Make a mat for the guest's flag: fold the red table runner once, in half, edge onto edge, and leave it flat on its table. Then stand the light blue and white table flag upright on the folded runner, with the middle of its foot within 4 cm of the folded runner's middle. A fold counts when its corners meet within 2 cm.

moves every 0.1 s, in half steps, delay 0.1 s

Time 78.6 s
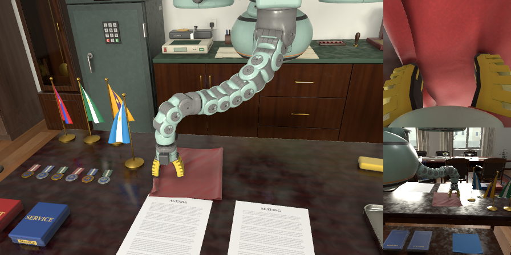C528 R471658465500600500599500489058e507601484

R496506501500500500503
R497506502
R497506502500500500504
R494508502
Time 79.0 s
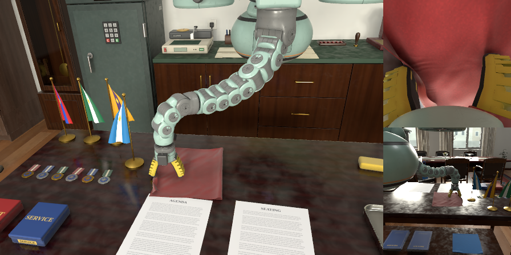C528 R470658466500600500599500489068e506600484

hold
R498502501501500502497
hold
hold
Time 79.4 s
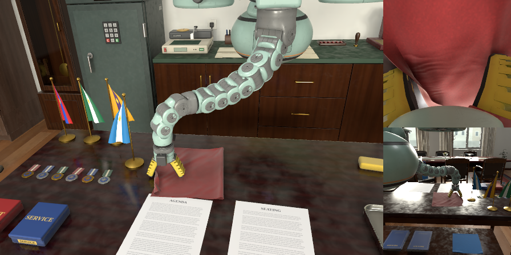C528 R469659466500600500599500489074e505598483

hold
hold
hold
R500488500500500500510
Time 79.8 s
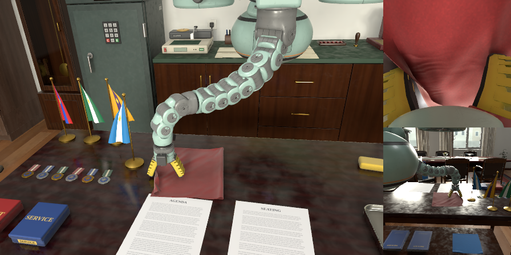C528 R469659466500600500599500489073e506598483

R498476497
R496460488
R495452481
R494452479
